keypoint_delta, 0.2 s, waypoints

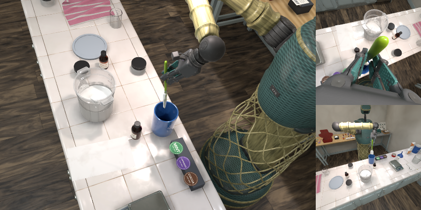R 161 960 774, -50 86 12, 23 0 97, 16. Camera 1359, 10 83 55, 99 -12 0

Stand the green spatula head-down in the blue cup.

R507502496504499519498499488
